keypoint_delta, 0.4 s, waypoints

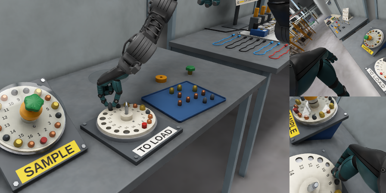R -114 440 786, 0 100 1, -99 -1 16, 4, tips 16 33 124, 16 59 125, 7 45 63, -10 43 55. L 157 71 589, 0 100 0, 68 0 73, 96, tips 15 12 123, 21 -106 124, 4 -106 125, -13 -107 122. Base. Camera 507, 1 47 88, 100 -1 0

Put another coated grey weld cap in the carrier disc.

R501507501496501501505501500t501511497i502488496r500500500 L500500500 B500500500
